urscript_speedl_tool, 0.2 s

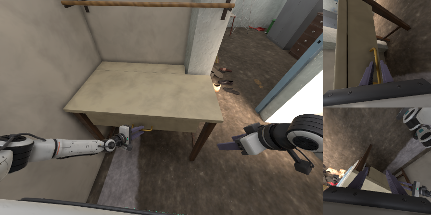R 272 466 218, -16 93 34, -91 0 -41, 68. L -132 696 416, 49 56 67, -6 79 -61, 25. Base. Head 6 49. Camera 1354, 0 75 66, 100 0 0

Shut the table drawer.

speedl(in_tool([0.000, 0.000, 0.000, 0.00, 0.00, 0.00]), a=5) # right
rq_move(120) # right
speedl(in_tool([0.002, 0.000, -0.013, 0.00, 0.00, 0.00]), a=5) # left
rq_move(206) # left
set_base([0.000, 0.000, 0.00])
set_head([0.00, 0.00])
